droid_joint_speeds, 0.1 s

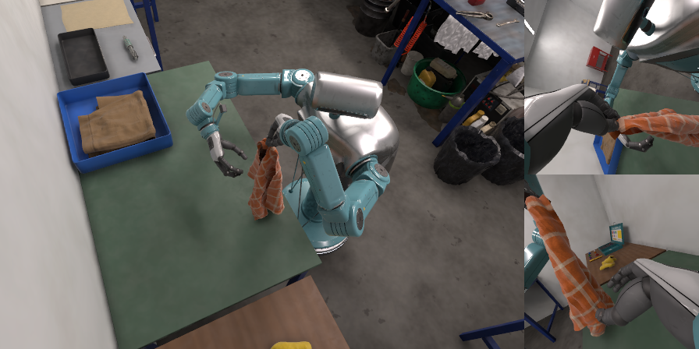R joints 96 31 -62 89 129 -63 24, 495 14 1037, -68 57 -47, 64 77 0, 46, tips 15 17 124, 21 78 125, 4 79 125. L joints 133 28 -51 76 128 -100 -46, 448 100 1236, 31 -21 -93, 43 90 -6, 0, tips 15 -44 124, 23 -52 126, 6 -45 123. Torso joints 152. Base. Camera 774 582 1977, -29 -45 -84, -90 43 8

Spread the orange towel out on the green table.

[0.00, -0.03, -0.12, 0.13, -0.01, 0.11, 0.04, 0.48, 0.000, 0.000, 0.000, 0.000, 0.000, 0.000, 0.000, 0.000, 0.000, -0.01, 0.01, 0.00, 0.00, 0.00, 0.00, 0.00, 0.99, 0.000, 0.000, 0.000, 0.000, 0.000, 0.000, 0.000, 0.000, 0.000, 0.001, 0.000, 0.000, 0.00]
